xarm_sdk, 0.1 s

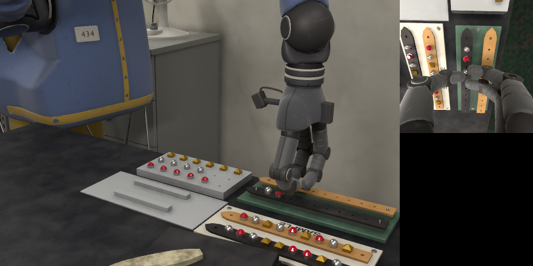R 907 -154 43, 0 0 -100, -15 99 0, 2, tips 0 -15 159, 15 12 161, -15 8 159. Base. Camera 1312 -801 396, -66 68 -32, 72 70 0
arm.set_servo_cartesian([907.0, -154.5, 42.7, -179.8, 0.2, -171.7])
arm.set_gripper_position(12)
arm.move_thumb(0.0, -14.6, 158.8)
arm.move_index(15.2, 11.6, 161.2)
arm.move_middle(-15.2, 8.4, 159.1)
base.move(0.0, 0.0, 0.0)

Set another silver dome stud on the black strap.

arm.set_servo_cartesian([904.4, -155.2, 38.6, -179.8, 0.2, -171.7])
arm.set_gripper_position(2)
arm.move_thumb(0.0, -12.1, 157.5)
arm.move_index(15.2, 7.6, 159.5)
arm.move_middle(-15.2, 8.7, 159.2)
